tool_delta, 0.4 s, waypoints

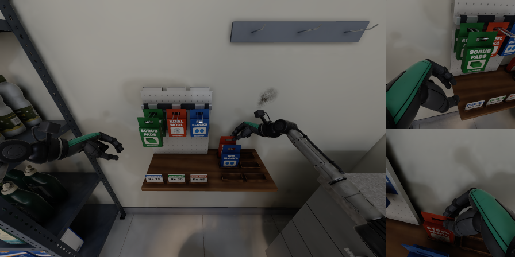R 203 386 524, -62 78 10, 7 -7 99, 1, tips 15 38 125, 23 54 126, 7 54 126, -10 41 66, -21 39 60. L -269 324 346, 64 76 13, 8 10 -99, 20, tips 15 -29 125, 23 -65 126, 7 -65 125, -10 -40 66, -21 -39 60. Base. Head 0 22. Camera 516, 0 54 84, 100 0 0

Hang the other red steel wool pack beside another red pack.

R519502475500500500499t502521491i498491496m499490495r500500497l500500497 L500500500500500500499t500500500i500500500m500500500r500500500l500500500 B500500500
